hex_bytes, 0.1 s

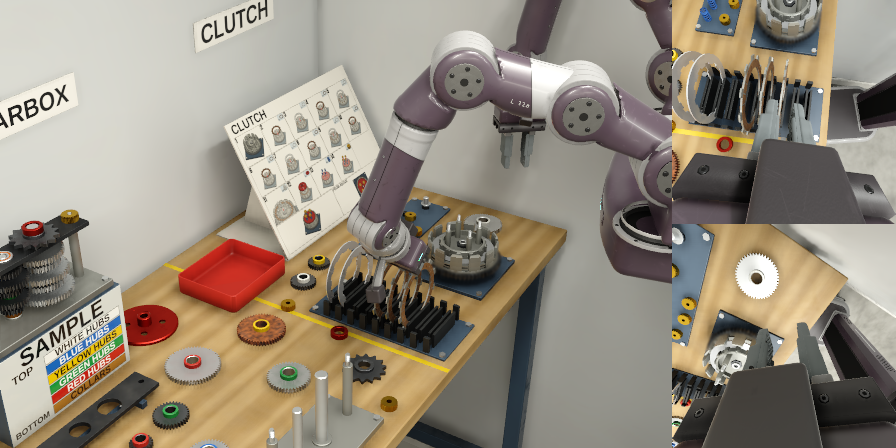R 368 841 1734, 0 100 0, 99 0 13, 30. L 127 854 1353, 32 71 63, 84 9 -53, 15. Base. Camera 1019, 0 50 87, 100 0 0

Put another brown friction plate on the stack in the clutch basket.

7FC7FB7FF800800800AE47797E58297CD8027E4D5D800800800
